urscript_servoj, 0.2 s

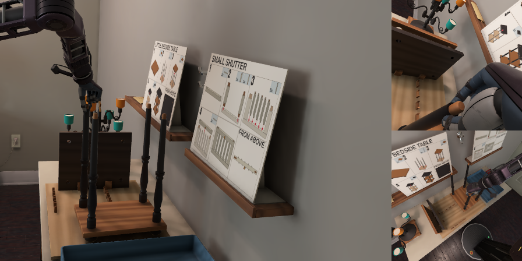R joints 113 32 -129 119 64 -28 49, 448 -7 413, -1 1 -100, 59 81 0, 5, tips 12 28 104, 13 54 105, 6 37 57, -8 34 51, -18 33 46. Torso joints 903. Base. Camera 271 -1473 707, 36 91 -23, 93 -35 9
servoj([1.9733, 0.5600, -2.2441, 2.0785, 1.1199, -0.4839, 0.8571])
rq_move(239)
set_thumb([0.012, 0.028, 0.104])
set_index([0.013, 0.054, 0.105])
set_middle([0.006, 0.037, 0.057])
set_ring([-0.008, 0.034, 0.051])
set_little([-0.018, 0.033, 0.046])
set_torso([0.903])
set_base([0.000, 0.000, 0.0000])

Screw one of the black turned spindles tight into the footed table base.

servoj([1.9198, 0.5799, -2.1678, 2.1194, 0.9903, -0.6338, 1.0710])
rq_move(255)
set_thumb([0.014, 0.040, 0.100])
set_index([0.015, 0.042, 0.102])
set_middle([0.006, 0.037, 0.055])
set_ring([-0.008, 0.034, 0.049])
set_little([-0.018, 0.033, 0.044])
